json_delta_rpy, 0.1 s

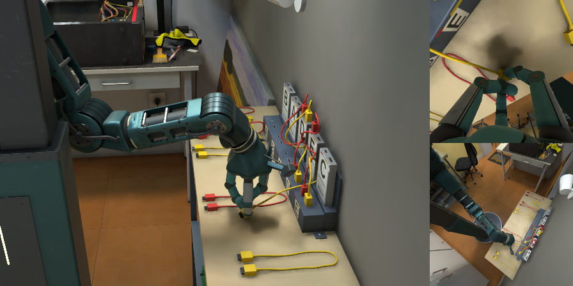R -15 -456 25, -3 -1 -100, -31 95 0, 15, tips 0 22 125, 13 8 150, -9 5 149. Base. Camera -929 -283 688, 87 -10 -48, -11 -99 0

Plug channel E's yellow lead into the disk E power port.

{"arm": {"position": {"x": -1.0, "y": 0.0, "z": 5.8}, "rotation": {"roll": -0.5, "pitch": 0.1, "yaw": 0.0}, "grip": 0.09}}
